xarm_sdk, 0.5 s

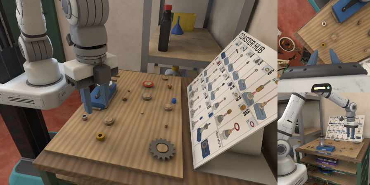R 467 -336 986, 0 0 -100, 55 84 0, 39. Camera 618 -668 1241, -11 84 -52, 99 16 4
arm.set_servo_cartesian([466.9, -336.2, 986.2, 179.9, -0.3, 146.6])
arm.set_gripper_position(302)

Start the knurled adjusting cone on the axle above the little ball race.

arm.set_servo_cartesian([469.3, -344.8, 916.4, 179.9, -0.3, 147.6])
